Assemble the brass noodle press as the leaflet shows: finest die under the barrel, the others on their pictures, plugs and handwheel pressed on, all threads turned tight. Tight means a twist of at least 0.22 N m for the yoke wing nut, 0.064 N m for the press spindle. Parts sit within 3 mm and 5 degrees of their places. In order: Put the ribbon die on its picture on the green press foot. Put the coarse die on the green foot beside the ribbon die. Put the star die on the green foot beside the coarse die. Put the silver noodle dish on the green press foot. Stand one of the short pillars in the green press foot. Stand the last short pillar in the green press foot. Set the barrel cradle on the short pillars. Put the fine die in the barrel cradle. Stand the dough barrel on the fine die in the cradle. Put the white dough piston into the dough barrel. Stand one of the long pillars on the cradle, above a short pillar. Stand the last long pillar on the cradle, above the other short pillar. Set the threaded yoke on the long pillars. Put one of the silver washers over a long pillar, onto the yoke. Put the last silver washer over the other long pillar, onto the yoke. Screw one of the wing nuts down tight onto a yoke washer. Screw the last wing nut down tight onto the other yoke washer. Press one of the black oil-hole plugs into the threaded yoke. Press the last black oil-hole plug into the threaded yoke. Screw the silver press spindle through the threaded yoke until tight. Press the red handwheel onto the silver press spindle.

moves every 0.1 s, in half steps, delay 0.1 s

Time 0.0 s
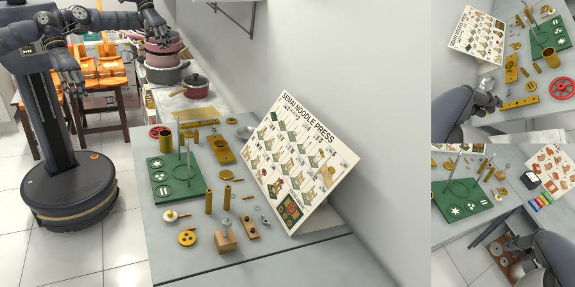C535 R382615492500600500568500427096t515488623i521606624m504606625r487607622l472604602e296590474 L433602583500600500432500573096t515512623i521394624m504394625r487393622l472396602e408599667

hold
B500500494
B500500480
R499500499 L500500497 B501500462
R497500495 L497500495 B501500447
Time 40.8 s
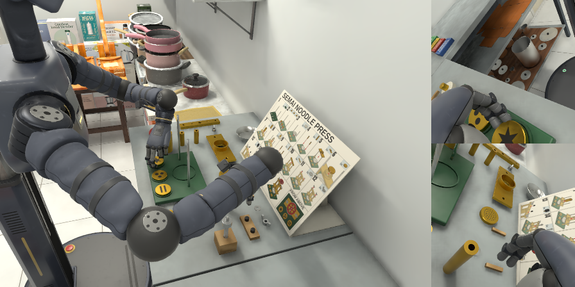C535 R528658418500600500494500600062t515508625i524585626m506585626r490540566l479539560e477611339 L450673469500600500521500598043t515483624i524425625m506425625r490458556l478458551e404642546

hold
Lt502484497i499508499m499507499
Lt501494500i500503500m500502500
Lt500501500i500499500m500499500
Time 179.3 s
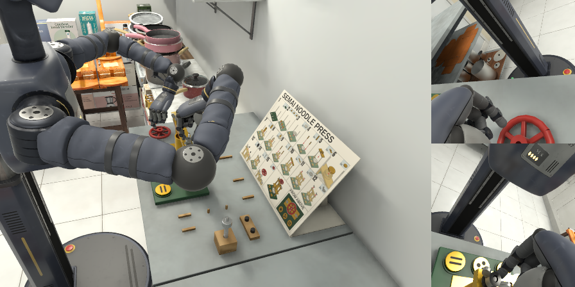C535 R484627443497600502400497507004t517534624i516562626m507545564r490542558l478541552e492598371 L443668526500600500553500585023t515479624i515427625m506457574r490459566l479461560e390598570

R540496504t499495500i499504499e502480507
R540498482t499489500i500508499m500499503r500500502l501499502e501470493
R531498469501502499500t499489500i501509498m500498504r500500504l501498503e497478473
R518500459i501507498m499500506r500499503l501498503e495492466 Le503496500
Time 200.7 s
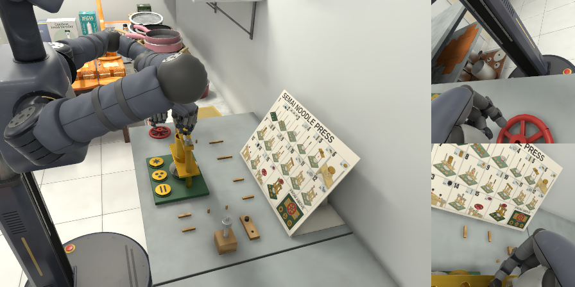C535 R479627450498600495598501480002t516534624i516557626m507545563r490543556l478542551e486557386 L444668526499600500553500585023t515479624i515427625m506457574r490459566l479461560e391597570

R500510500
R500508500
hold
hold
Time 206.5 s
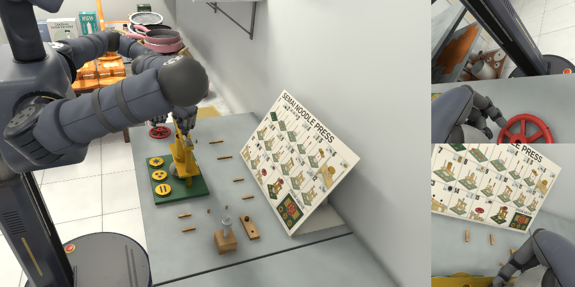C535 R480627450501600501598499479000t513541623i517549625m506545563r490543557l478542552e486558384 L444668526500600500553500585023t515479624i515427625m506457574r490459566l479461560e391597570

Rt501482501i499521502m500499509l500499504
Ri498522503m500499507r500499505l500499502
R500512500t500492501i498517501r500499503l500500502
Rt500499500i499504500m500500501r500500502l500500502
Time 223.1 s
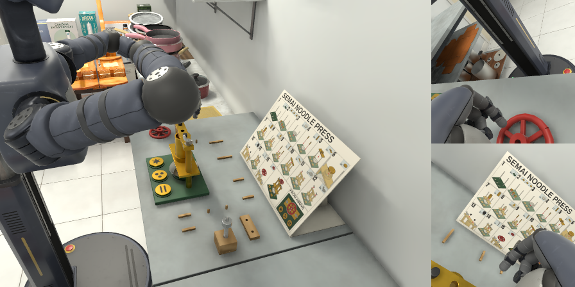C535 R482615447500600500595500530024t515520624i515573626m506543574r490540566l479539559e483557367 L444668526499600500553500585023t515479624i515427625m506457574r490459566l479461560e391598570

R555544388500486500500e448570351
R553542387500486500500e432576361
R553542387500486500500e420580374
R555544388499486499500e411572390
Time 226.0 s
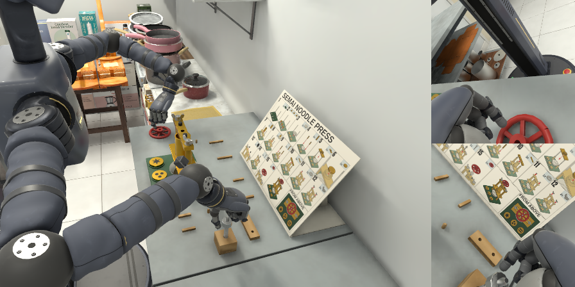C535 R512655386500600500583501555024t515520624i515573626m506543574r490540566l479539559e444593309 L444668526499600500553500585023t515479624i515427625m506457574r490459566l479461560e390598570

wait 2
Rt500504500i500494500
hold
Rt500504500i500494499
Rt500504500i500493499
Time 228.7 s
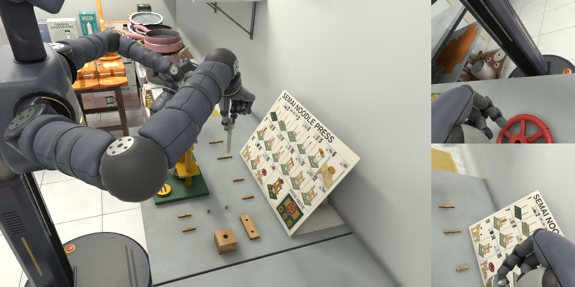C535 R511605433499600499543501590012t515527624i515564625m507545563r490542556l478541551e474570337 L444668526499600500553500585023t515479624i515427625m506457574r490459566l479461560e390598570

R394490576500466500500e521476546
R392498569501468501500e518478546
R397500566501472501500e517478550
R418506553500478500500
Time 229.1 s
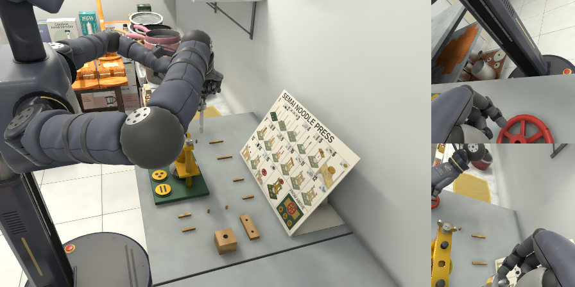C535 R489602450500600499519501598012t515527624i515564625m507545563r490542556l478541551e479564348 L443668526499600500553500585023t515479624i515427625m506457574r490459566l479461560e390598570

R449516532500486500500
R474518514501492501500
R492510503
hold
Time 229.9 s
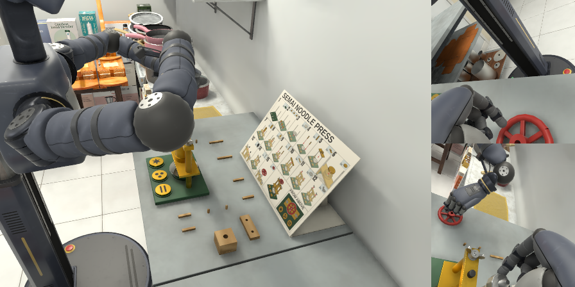C535 R476605458500600500507500600012t515527624i515564625m507545563r490542556l478541551e482562355 L443668526499600500553500585023t515479624i515427625m506457574r490459566l479461560e390598570

R499508501
R499508504
R499508504499500499500
R499508501
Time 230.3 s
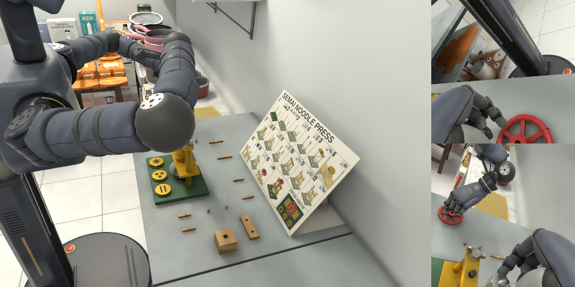C535 R476607459500600500507500600012t515527624i515564625m507545563r490542556l478541551e482563355 L444668526499600500553500585023t515479624i515427625m506457574r490459566l479461560e390598570

R499508499
R501508499
R500506500
R500498500
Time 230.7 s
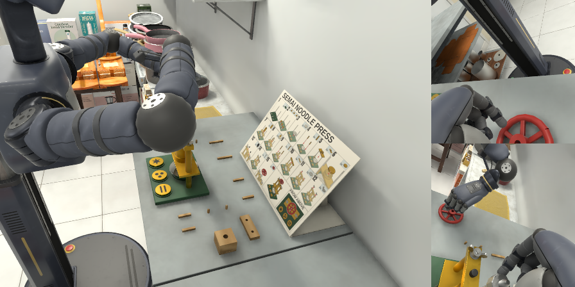C535 R476608459500600499507501600012t515527624i515563625m507545563r490542556l478541551e482563356 L443668526499600500553500585023t515479624i515427625m506457574r490459566l479461560e390598570

hold
hold
R500500500
hold
hold
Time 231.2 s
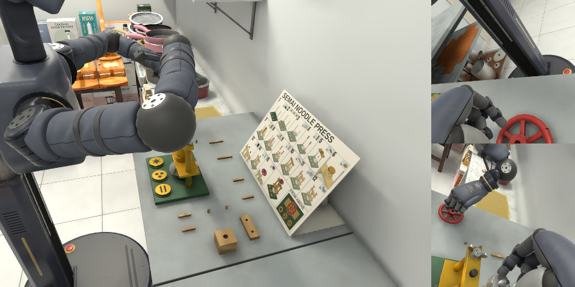C535 R476608459500600499507501600012t515526624i515563625m507545563r490542556l478541551e482563356 L443668526499600500553500585023t515479624i515427625m506457574r490459566l479461560e390598570

R500500500500502500500
R500500500501516499500
R500500500501534499500
R501502499500550500500
R503502500500562500500
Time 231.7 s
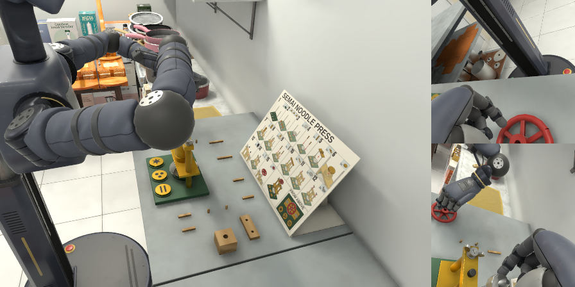C535 R476608459501600500519500598012t515527624i515564625m507545563r490542556l478541551e481561356 L444668526499600500553500585023t515479624i515427625m506457574r490459566l479461560e390598570

R503502500500570500500e486450525
R501502499500572500500
R501502499500572500500
R501502499500568500500e486452555
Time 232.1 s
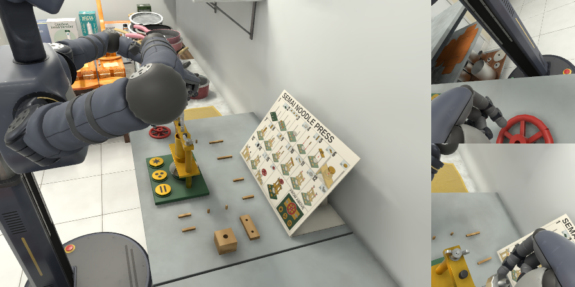C535 R476609459500600499563500578012t515527624i515564625m507545563r490542556l478541551e479552361 L443668526499600500553500585023t515479624i515427625m506457574r490459566l479461560e390598570

R501502499500554500500
R501500499500538500500
R501500499500520500500
hold
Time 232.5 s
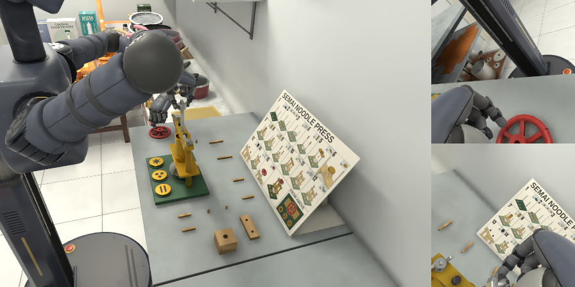C535 R477609459500600500589500546012t515527624i515564625m507545563r490542556l478541551e476544370 L443668526500600500553500585023t515479624i515427625m506457574r490459566l479461560e390598570

hold
R493502483t500515496i502485495r500501500l500501500 L501516499
R486502468t500505499i501495499 L501532499
R480502463t498498500i500499500r500499500l500499500 L500538497
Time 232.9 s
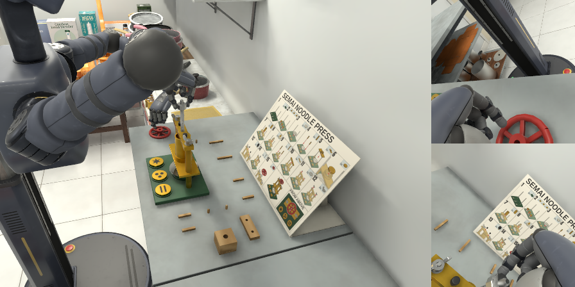C535 R476609458500600500590500544012t517528624i515565626m507545563r490542556l478541551e476544370 L444670526500600500553500585023t515479624i515427625m506457574r490459566l479461560e391598570

R471504466t498493501i500498499r500499500l500499500 L498530496501500499500
R463502478t500492501i501498499 L496516496
R461502495t500493500i501500499
R468504509t500488500i501511499m500499505r500500503l501500503
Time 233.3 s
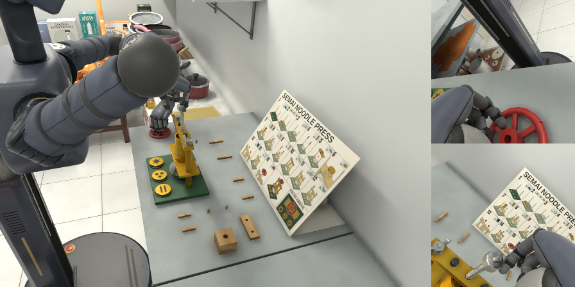C535 R472609451500600500590500544017t515525624i514569626m507545563r490542556l478541551e475543366 L444676525500600500553500585023t515479624i515427625m506457574r490459566l479461560e392601570

R473504516t500484500i501521499m500498507r500499503l501499503e494484524
R481504521t500488501i501524500m500498507r500499507l501499506e496486529
R492504527500496500500t500494500i502525500m499500506e500492527
R504504528i502524499r500500504l501500504
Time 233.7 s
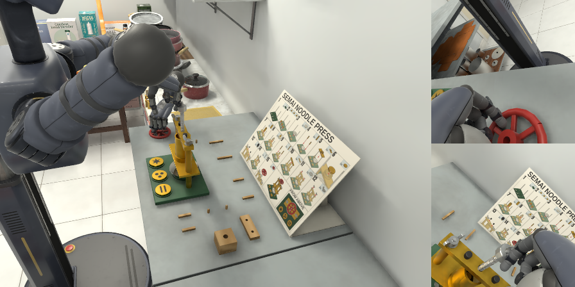C535 R466610453500600500590500543034t515510624i515574624m507543569r490541560l478540555e474541370 L443676525500600500553500585023t515479624i515427625m506457574r490459566l479461560e392601570

R517506523i501524499m500501503r500500502
R528504511i499524498r500500502
R528504498i500513498l500500501
R522504490i498493501
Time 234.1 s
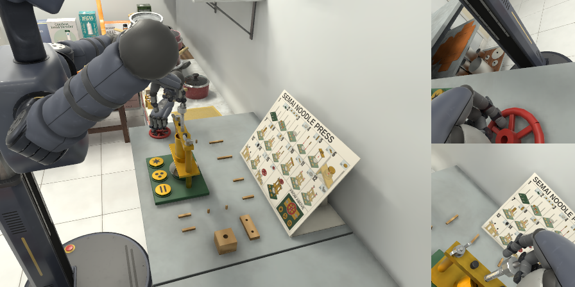C535 R467611458500600499589500545047t515508624i517598624m506543574r490540565l479539559e475541373 L443676526500600500553500585023t515479624i515427625m506457574r490459566l479461560e391601570

R515502486501498499500i498486502
R509502481i498486501
R504504477
R496504475i499494500
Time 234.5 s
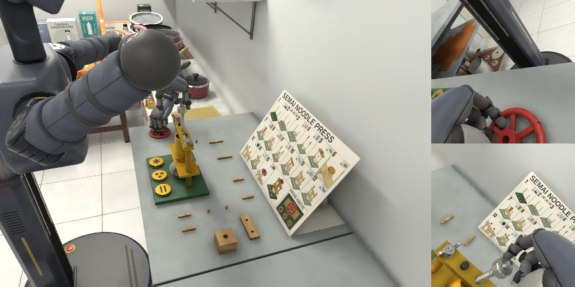C535 R471611455501600500589499546044t515508624i515590625m507543574r490541566l479539559e476543369 L443676526500600500553500585023t515479624i515427625m506457574r490459566l479461560e392601570

R486504477i500494501
R475502486500498500500i500493501
R471502496i501493501
R472504507i502492501
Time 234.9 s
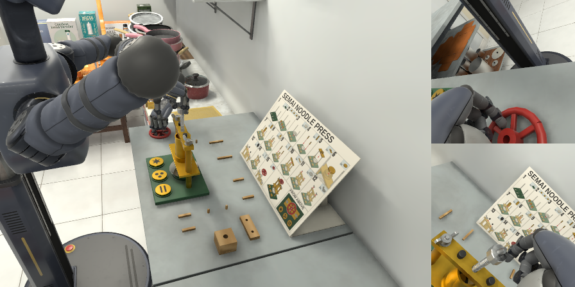C535 R470612450501600500589499546043t515508624i513589625m507543574r490541566l479539559e475544365 L444676526500600500553500585023t515479624i515427625m506457574r490459566l479461560e392601570

R475504518
R483504528i503498500
R493502532i503502500e500490530
R507502528501498501500i502505500e501496523
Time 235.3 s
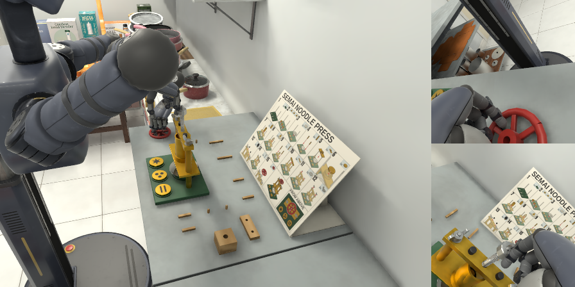C535 R465613452501600500589499546037t515508624i515578626m507543574r490541566l479539559e475542370 L443676526500600500553500585023t515479624i515427625m506457574r490459566l479461560e392601570

R518504522i501508500
R526504513500498500500i500511500
R529504504i499513500
R531504493i499513500
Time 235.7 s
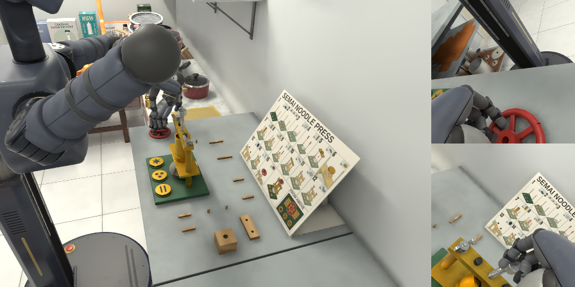C535 R466614457500600500588500548037t515508624i518577625m507543574r490541566l479539559e476542373 L443676526500600500553500585023t515479624i515427625m506457574r490459566l479461560e391601570

R526504483i496509499
R515502486
Ri497500500
Ri499496500
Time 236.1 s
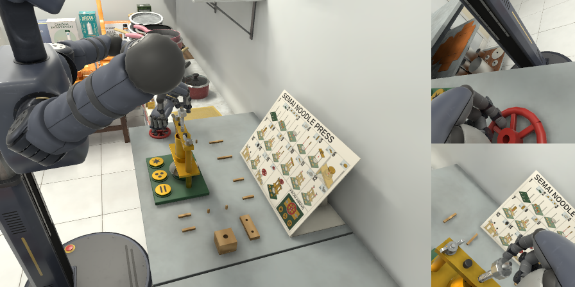C535 R472615455500600500588500548044t515508624i515591625m507543574r490541566l479539559e477545370 L444676526500600500553500585023t515479624i515427625m506457574r490459566l479461560e392601570

Ri500494500
R500500500
Ri501495500
Ri501495501
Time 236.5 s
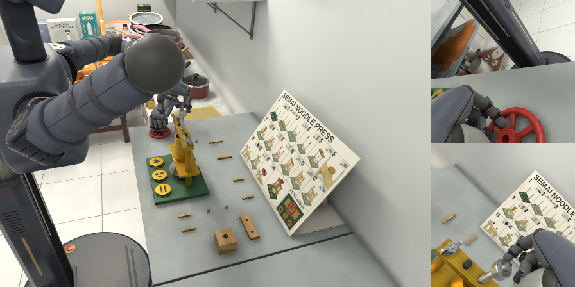C535 R472615456500600500588500547043t515508624i514588625m507543574r490541566l479539559e477545370 L444676526500600500553500585023t515479624i515427625m506457574r490459566l479461560e392601570

L499498499
Ri501494501
hold
Ri501494500
Ri501493500 L500500500
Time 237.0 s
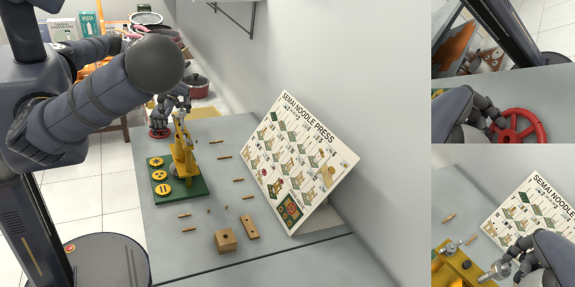C535 R472614456501600500588499547042t515508624i515587625m507543574r490541566l479539559e477545370 L444676526500600500553500585023t515479624i515427625m506457574r490459566l479461560e392601570

R497502495i500493500
R498502485i500493500
R494504476
R487506472i500492500
R479506478i501491500
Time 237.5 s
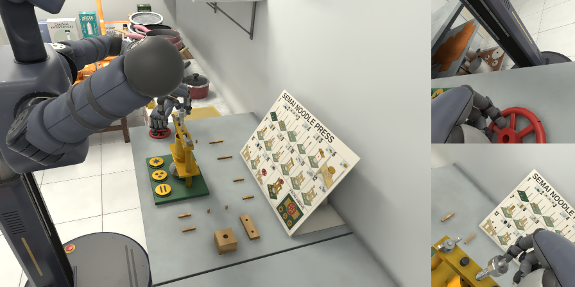C535 R472615453501600500588499547042t515508624i515588625m507543574r490541566l479539559e477545367 L444676526500600500553500585023t515479624i515427625m506457574r490459566l479461560e392601570

R474506490
R472504502i502492500
R474504511
R480504519i502500501e497486530
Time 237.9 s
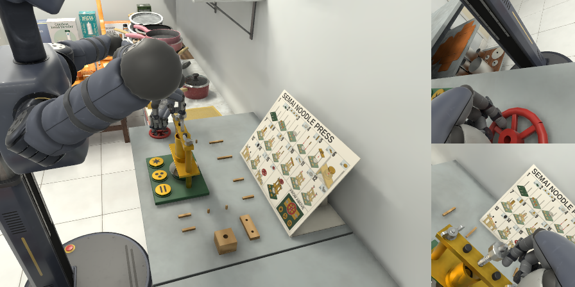C535 R468616450501600501588499547038t515508624i514579625m507543574r490541566l479539559e476545367 L444676525500600500553500585023t515479624i515427625m506457574r490459566l479461560e392601570

R489504525i502503501
R499504526i501506501
R507504525i501508500
R518504522i500510500
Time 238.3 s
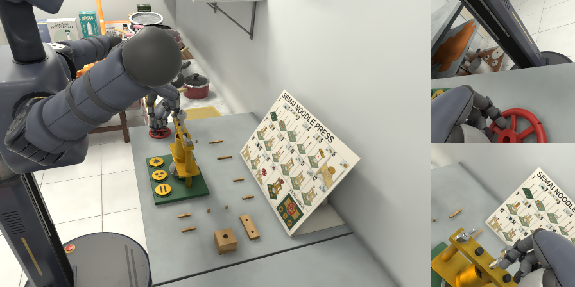C535 R465617454501600500588499547036t515508624i516576626m507543574r490541566l479539559e476543373 L443676526500600500553500585023t515479624i515427625m506457574r490459566l479461560e392601570

R526504513i499512500
R531504501i498514500 L501500499
R529504489i498511499
R523504480
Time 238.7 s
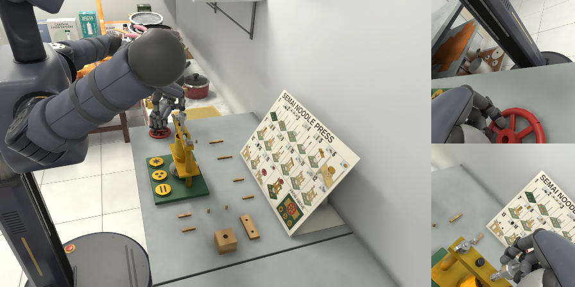C535 R468617458500600500588500548041t515508624i518586626m507543574r490541566l479539559e478545374 L443676526500600500553500585023t515479624i515427625m506457574r490459566l479461560e392601570

R513504477i498501499
R502504477i499497500
R493504478i499495500
R488502481i500494500
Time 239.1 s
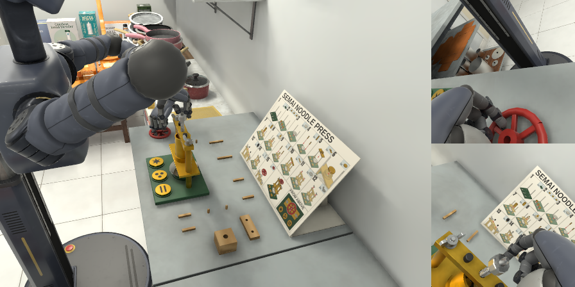C535 R472618453500600500588500548044t515508624i515591625m507543574r490541566l479539559e478547369 L444676525500600500553500585023t515479624i515427625m506457574r490459566l479461560e392601570

R479502487i500492501
R474502496i501492501e495488509
R471504506i502492501e495486520
R474504517i503493501e499488528
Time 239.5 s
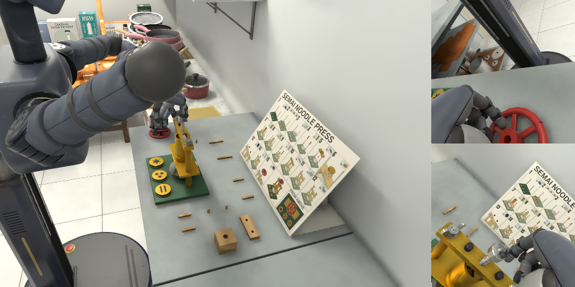C535 R469619450501600500588499547042t515508624i513588625m507543574r490541566l479539559e477546367 L444676525500600500553500585023t515479624i515427625m506457574r490459566l479461560e392601570

R480502528
R493502532i503501500
R506504529i502505500
R515504522i501508500
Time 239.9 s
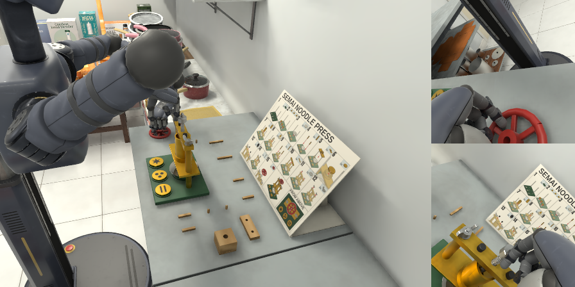C535 R464620454501600500588499547037t515508624i516576626m507543574r490541566l479539559e477544374 L443676526500600500553500585023t515479624i515427625m506457574r490459566l479461560e392601570

R522504514i500511500
R529504507i499513500
R532504497i499514500
R527504484i497511499
